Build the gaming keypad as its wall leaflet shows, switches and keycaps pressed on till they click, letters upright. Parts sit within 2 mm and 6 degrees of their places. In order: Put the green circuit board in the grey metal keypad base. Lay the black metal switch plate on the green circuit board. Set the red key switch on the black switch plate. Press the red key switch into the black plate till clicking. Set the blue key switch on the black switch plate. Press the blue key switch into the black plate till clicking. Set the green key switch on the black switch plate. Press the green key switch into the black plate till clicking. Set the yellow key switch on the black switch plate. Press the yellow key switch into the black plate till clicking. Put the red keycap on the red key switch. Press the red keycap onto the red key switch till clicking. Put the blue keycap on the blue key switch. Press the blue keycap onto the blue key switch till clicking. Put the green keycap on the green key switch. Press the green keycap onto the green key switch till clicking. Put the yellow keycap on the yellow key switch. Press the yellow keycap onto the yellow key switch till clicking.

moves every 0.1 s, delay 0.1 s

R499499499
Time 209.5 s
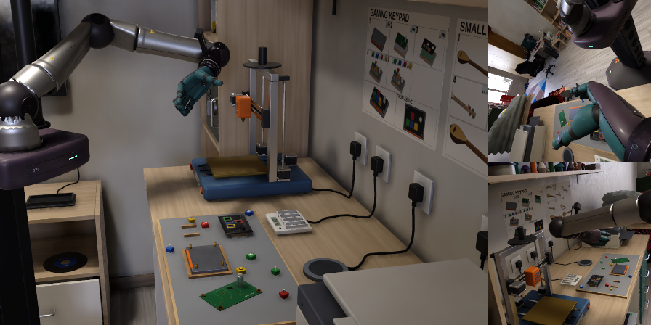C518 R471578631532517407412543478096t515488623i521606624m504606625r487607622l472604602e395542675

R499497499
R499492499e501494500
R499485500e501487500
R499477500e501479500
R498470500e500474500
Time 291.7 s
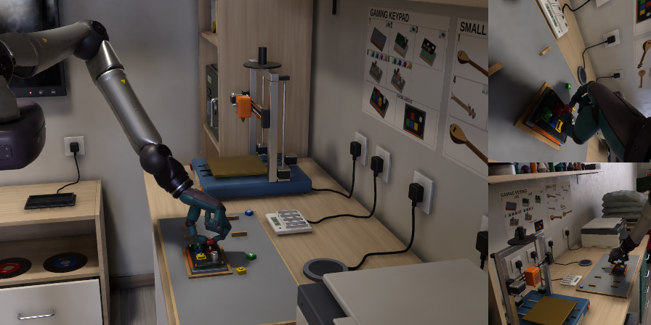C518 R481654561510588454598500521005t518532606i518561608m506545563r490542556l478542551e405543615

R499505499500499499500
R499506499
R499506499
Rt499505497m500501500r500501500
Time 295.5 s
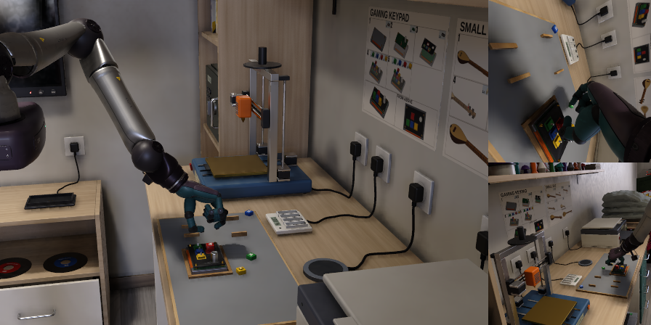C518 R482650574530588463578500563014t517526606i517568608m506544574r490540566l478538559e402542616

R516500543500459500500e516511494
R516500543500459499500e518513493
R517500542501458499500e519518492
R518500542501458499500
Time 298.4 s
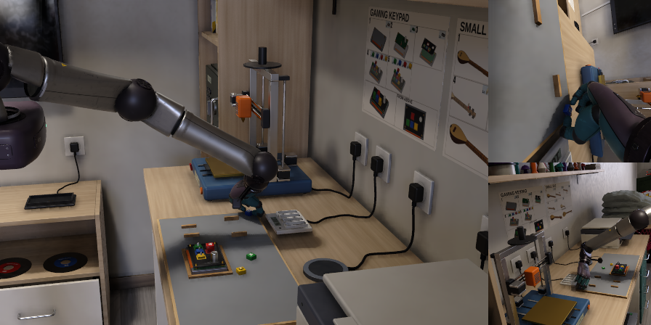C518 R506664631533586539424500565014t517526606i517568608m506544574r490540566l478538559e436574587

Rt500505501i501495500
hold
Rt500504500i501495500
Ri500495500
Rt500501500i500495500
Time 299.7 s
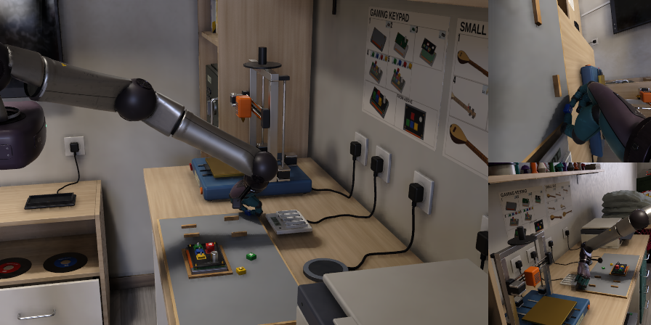C518 R506662631533586539424500565005t518531607i518560608m506544569r490540561l479539555e436573588

R497466494500502499500
R493465485500504500500i501493496m500500497r500501497l500501498
R489468474500507500500e483476525
R483476461500510500500m500500497r500501498l500501498
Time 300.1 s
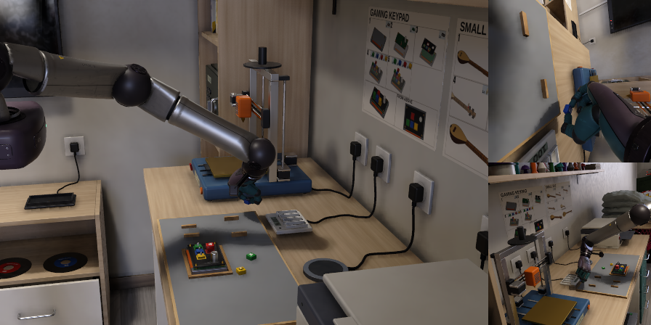C518 R504652627535585538427500568005t518532607i518560608m506544566r490541558l479540553e432564596

R478485452500513500500
R475493446500515500500m500501498r500501498l500501499
R474497442500516501500
R473499441500516501500e490492509
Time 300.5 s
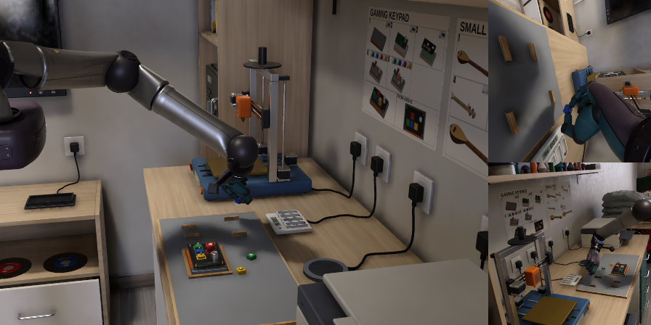C518 R498648613540585533437500577006t518532607i518560608m506544564r490542557l478541552e427559602

R473499441500516500500r499501499l500501499e493496506
R473500441499516500500e495498504
R474499441499516500500e500499500
R474499441500517500500
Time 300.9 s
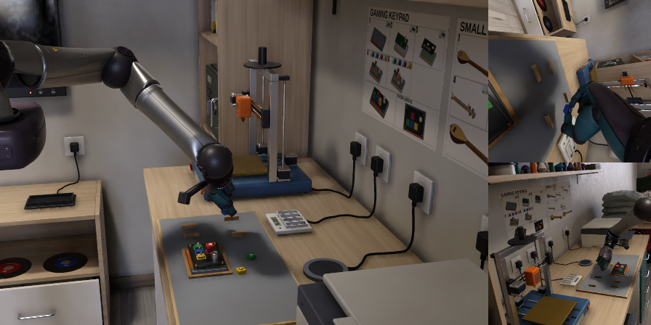C518 R489648591546585524454500589006t518532607i518560608m506545563r490543556l478542551e424557604

R474500440500517500500
R474500441500516500500
R475501442500516501500e513505489
R478505450500514501500e512509489
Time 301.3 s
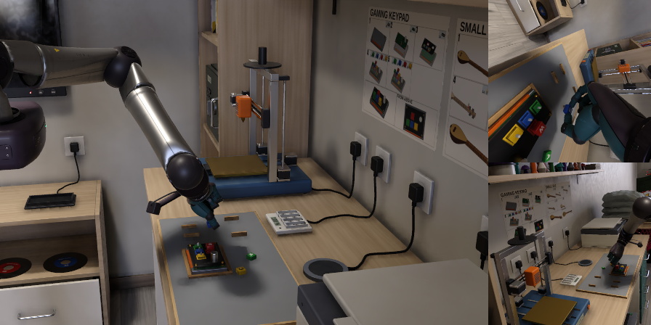C518 R482648574550585516469500595006t518532607i518560608m506545563r490543556l478542551e426557602

R484512463500510500500
R490514478500506500500
R495511489
hold
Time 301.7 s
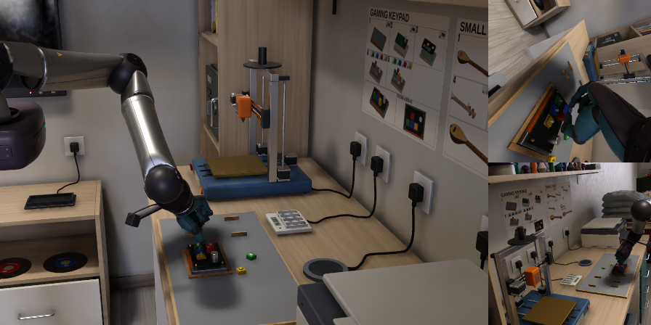C518 R477652562551585511480500598006t518532607i518560608m506545563r490543556l478542551e430561598

hold
hold
hold
R499504499500501500500
R499508499500502500500
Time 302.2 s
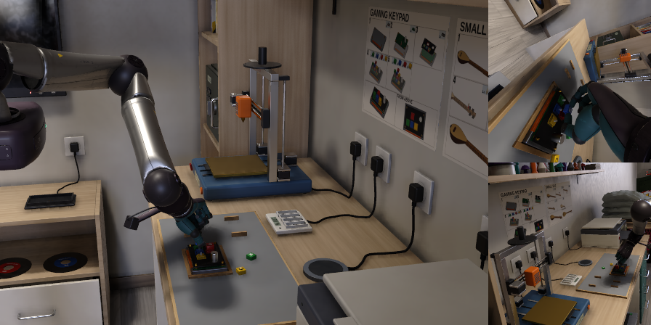C518 R477653562551586510481500598006t518532607i518560608m506545563r490543556l478542551e430561598

R499511499
R500510499
hold
hold
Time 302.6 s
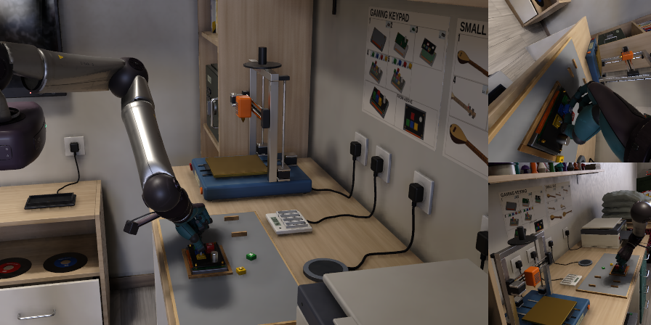C518 R477656562551586509482500598006t518532607i518560608m506545563r490543556l478542551e431563597

hold
hold
Rt500502499i501496499
Rt501500500i500499500
Rt500498500i500502500
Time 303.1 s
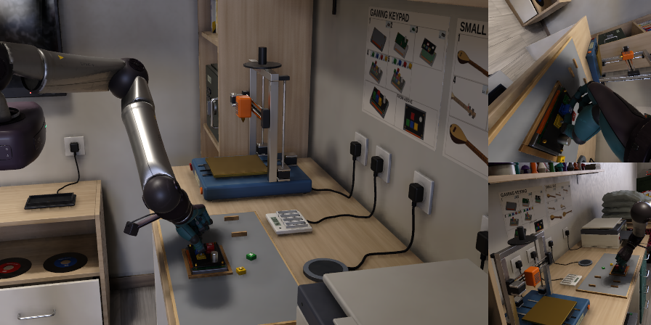C518 R477656562551586509482500598006t518532607i518561609m506545563r490543556l478542551e431563597

Rt500495501i500504499
R499500499t499495500i499505499
Ri499505500m500500501r500500501
Rt500499499m500499502r500499502l500499501
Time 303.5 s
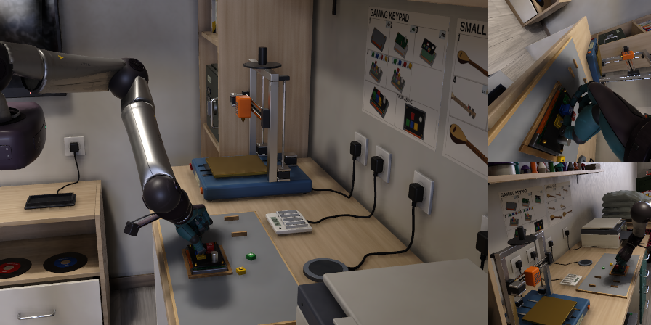C518 R477657562551586509482500598013t517527607i517566608m506545563r490543556l478542551e431563597

Ri500501500
R499496498
R500489498l501500501
R501486493m500500502r500500502l501500501
R502489484m500500505l500500501
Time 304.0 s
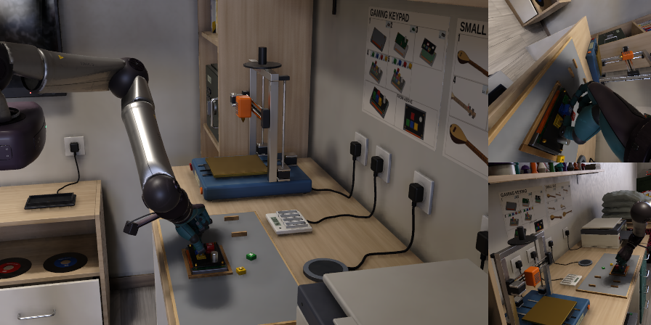C518 R477655561551586509482500598013t518527606i517567608m506544565r490542557l478541552e431562598

R502497481m500500506r500499506l501497503
R501503485m500500506l500499503
R500508493m500500504r500500504
R500510497r500500502l500500502
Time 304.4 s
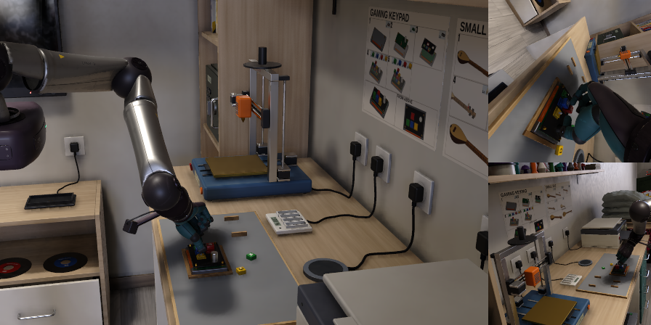C518 R477654557551586509482500598013t518527606i517567608m506543572r490541563l478540555e433563595

R500510498m500500501r500500502
Rm500500501l501500502
R498507498l501500502
hold
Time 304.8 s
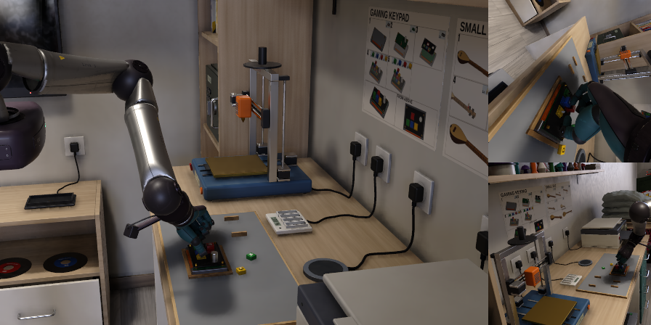C518 R478655557551585510482499598013t518527606i518566606m506543574r490541565l478540557e434564594

Ri500500503l500500502
hold
R499505498498501500500i499502504l500500501e496505502
R501496498498503500500
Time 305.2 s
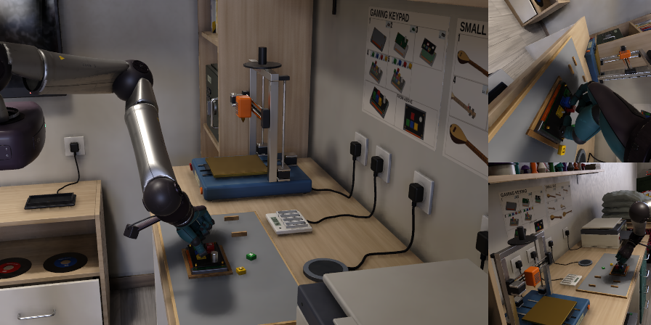C518 R478655557551585511482498598013t518527606i518566606m506543574r490541566l478540559e434564594

R506488500498508500500i499503504
R518484503499518501500i499503504
R528485507500528501500i500501500
R535490509500535501500i500499498e493464512
